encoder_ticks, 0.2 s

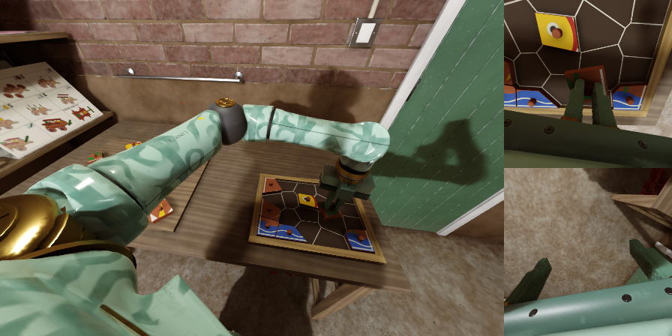R joints 103 78 -75 122 -128 130 -157, 402 -364 1000, 1 0 -100, 42 91 1, 110. L joints 102 15 -95 82 124 -103 -64, 539 39 888, -2 0 -100, 29 -96 -1, 12. Torso joints 247. Base. Head 37 42. Camera 173 50 1288, 59 45 -67, 60 -80 0
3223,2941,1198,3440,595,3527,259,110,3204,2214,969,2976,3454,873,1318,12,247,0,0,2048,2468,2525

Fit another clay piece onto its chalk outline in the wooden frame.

3223,2941,1198,3441,596,3526,259,110,3181,2110,994,2828,3434,864,1222,0,247,0,0,2048,2468,2525
